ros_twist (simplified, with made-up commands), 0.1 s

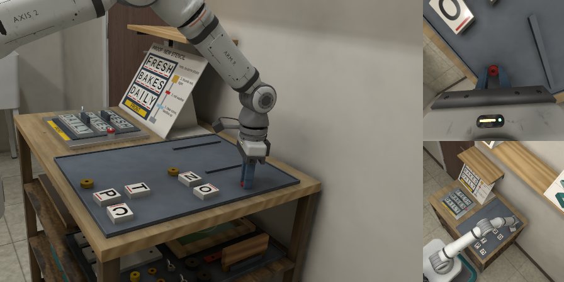R 701 -162 18, 0 0 -100, 51 86 0, 22. Base. Camera 72 -747 434, 61 71 -35, 78 -62 9

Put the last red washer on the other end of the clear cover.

twist: {linear: {x: -0.003, y: 0.010, z: 0.125}, angular: {x: 0.00, y: 0.00, z: 0.00}}
gripper: {position: 0.015}
cmd_vel: {linear: {x: 0.000, y: 0.000}, angular: {z: 0.00}}
